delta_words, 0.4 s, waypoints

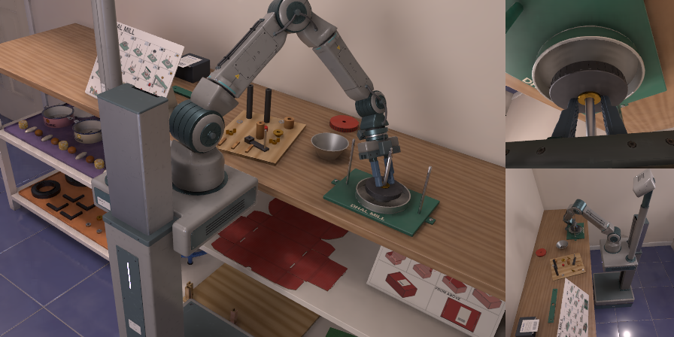R 411 857 1313, 22 84 -50, 92 0 40, 31. Base. Camera 929, 2 53 85, 100 -4 0

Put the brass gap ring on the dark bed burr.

R right 0 open 15 B500500500
